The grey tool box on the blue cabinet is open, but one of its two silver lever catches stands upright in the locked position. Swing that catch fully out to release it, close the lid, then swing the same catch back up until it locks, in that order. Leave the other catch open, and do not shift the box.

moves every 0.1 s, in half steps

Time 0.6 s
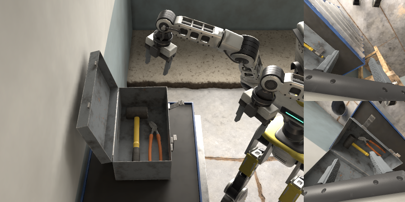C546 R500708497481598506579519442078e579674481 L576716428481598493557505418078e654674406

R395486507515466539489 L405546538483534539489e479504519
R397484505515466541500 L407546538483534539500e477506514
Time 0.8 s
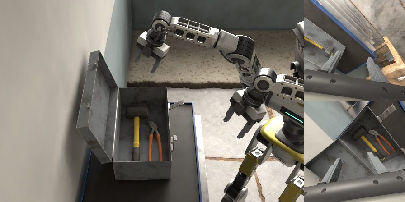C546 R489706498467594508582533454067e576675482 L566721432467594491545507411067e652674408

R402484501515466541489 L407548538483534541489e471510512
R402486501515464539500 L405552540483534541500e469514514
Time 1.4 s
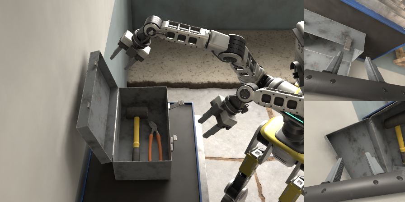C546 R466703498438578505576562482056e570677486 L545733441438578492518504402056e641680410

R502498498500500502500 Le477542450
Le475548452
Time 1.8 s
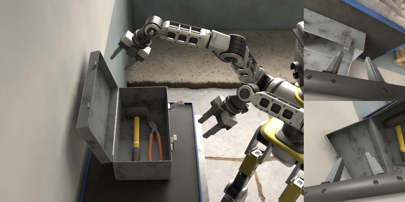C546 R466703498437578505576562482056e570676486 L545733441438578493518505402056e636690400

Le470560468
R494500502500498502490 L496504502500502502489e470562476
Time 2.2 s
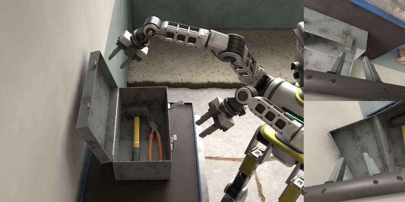C546 R461702498432573503572568489046e569677487 L540736442433574494513504401045e629703395

R400508501514474531500 L416560524490518521500
R400518499510478525500 L419562516493514516500
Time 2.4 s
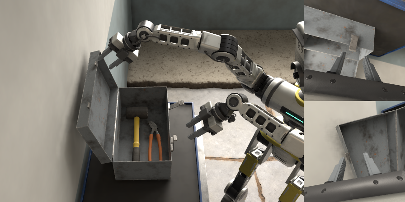C546 R450704498424565499565576499046e564679490 L531743445428569496506501400045e625708397

R418526496505486516500 L431554507495508510500
R436530498 L446546502e472546524
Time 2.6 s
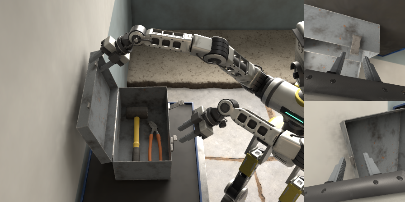C546 R442707498421562497562579502046e557684493 L524748445426567497504500400045e621713400

R456526499 L462534499
R470520498 L472524498
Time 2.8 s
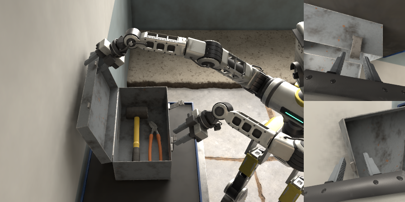C546 R437710498421562497562579502046e552689494 L520752445426567497504500400045e619717403

R486510499 L486510499
R496502500 L496504500
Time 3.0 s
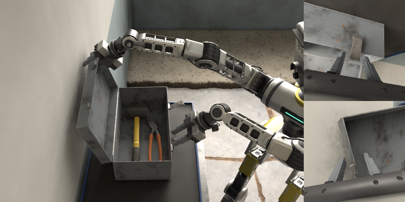C546 R436710498421562497561579502046e550691495 L519753445426567497504500400045e618718404

hold
hold
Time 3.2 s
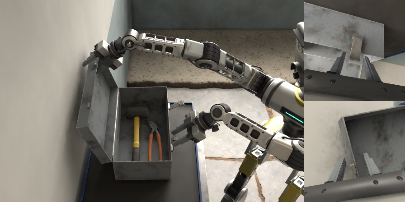C546 R436710498421561497561579502046e550691495 L519753445426567497504500400045e618718404

L500500500500500500495
R500500500 L500500500500500500477
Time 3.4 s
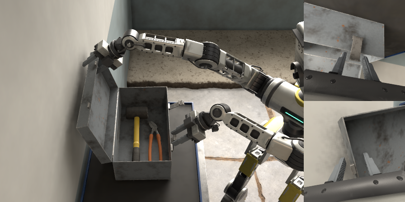C546 R436710498421561497561579502046e550691495 L519753445426567497504500400027e618718404

hold
L502500500
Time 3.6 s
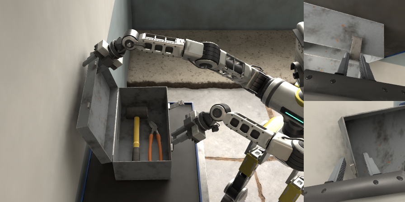C546 R436710498421561497561579502046e550691495 L519753445426567497504500400026e618718404

L506502500500500504500
L514502501499500508496
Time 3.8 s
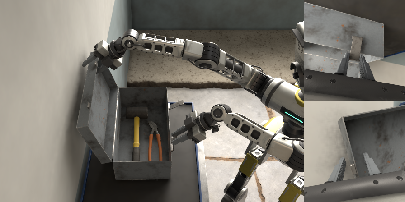C546 R436710498421561497561579502046e550691495 L520753445424565497504500400026e618718403

L524506502499500512500
L532510502499500516500
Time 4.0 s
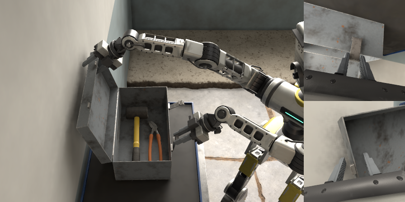C546 R436710498421561497561579502046e550691495 L522754445420561497504500400026e620718400

L534516500499500518500
L532520500499500520500
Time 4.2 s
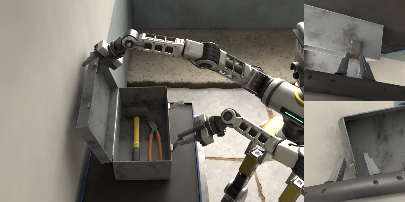C546 R436710498421561497561579502046e550691495 L526755445416554497504500400026e622718396

L530524502499500520500
L528526502499500520500
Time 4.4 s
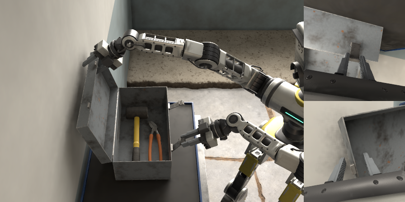C546 R436710498421561497561579502046e550691495 L529758445412547497503500400026e623720393

L522528502499498518500
L518526501499498514500
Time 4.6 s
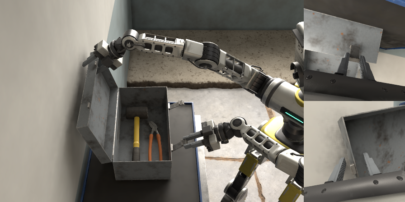C546 R436710498421561497561579502046e550691495 L531760445409540497504500400026e624724391

L512520501499500508500
L508514501500498504500
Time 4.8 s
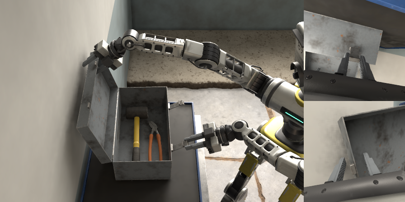C546 R436710498421561497561579502046e550691495 L532762445407537497503500400026e624726390

hold
L504504502
L504504502500500498500
hold
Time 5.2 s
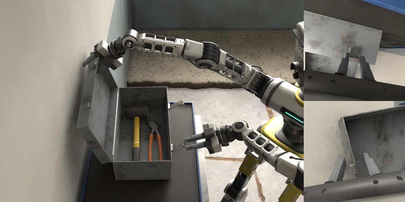C546 R436710498421561497561579502046e550691495 L532762445407537496504500400026e624727390

hold
R502510500
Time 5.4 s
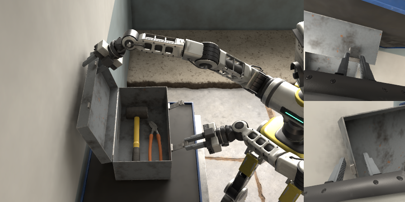C546 R436711498421561497561579502046e550691495 L532762445407537496504500400026e624727390

R508516499e512486497
R526504500500500498500e528470494
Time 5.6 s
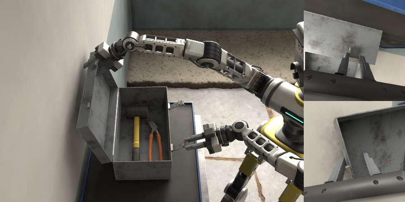C546 R437713498421562497562579502046e551690494 L532762445407537496504500400026e624727390

R546488501e543456489
R562480502500500494500e555452488
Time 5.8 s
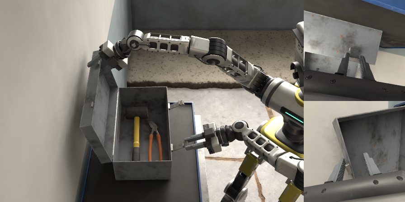C546 R443710498422562497562579502047e556685493 L532762445407537496504500400026e624727390

R572482503501500490500
R580486504501500486500
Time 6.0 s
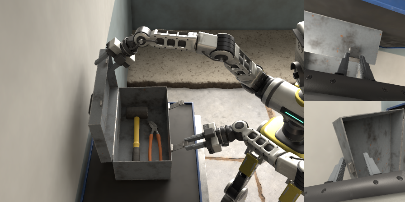C546 R451708498424565497565576502047e562680492 L532762445407537496504500400026e624727390

R584490504501500486500
R586496504501500484500
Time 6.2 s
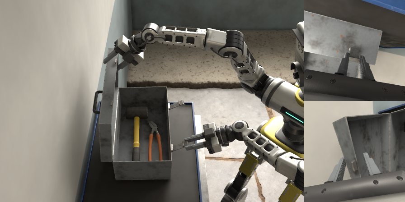C546 R460707498427568497568573503046e569675491 L532762445407537496504500400026e624727390

R584502504501500484506
R580508506501500486500e558480474
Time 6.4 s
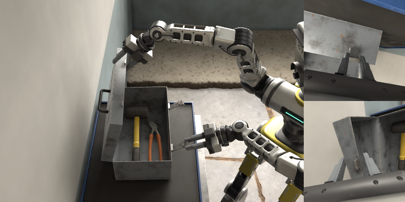C546 R469707499431572498572569503053e576672489 L532762445407537496504500400026e624727390

R576514505501500490515e556488468
R570518503e554494466
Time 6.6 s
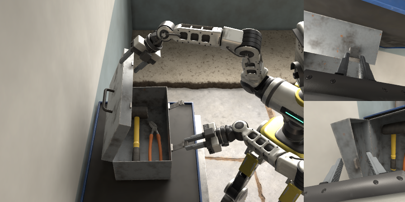C546 R477709499433574498574567503061e582671486 L532762445407537496504500400026e624727390

R564522502500500498509e554494472
R560528502e551492482
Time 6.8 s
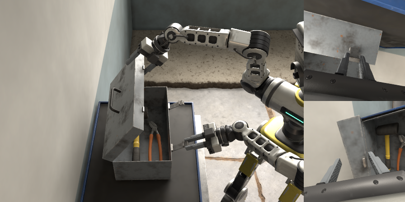C546 R483712499433574498574567503071e589670482 L532762445407537496504500400026e624727390

R558536502500500500508
R556540502
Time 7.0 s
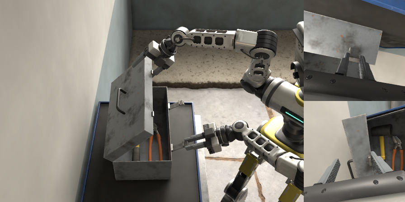C546 R490716500433574498574567503078e594669481 L532762445407537496504500400026e624727390

R552544502500500498508
R546548503
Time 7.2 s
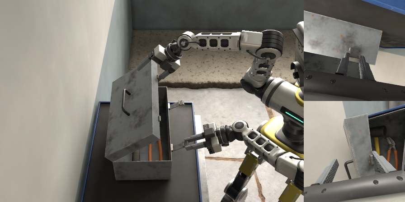C546 R495721500433574498574567503087e599669481 L532762445407537496504500400026e624727390

R540550503
R538554503500500500500
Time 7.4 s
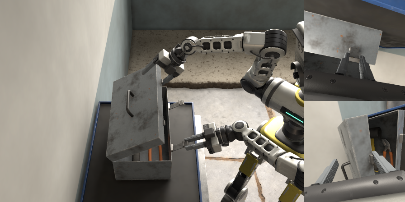C546 R499727500433574498574567503087e602668481 L532762445407537496504500400026e624727390

R536556500
R532556500
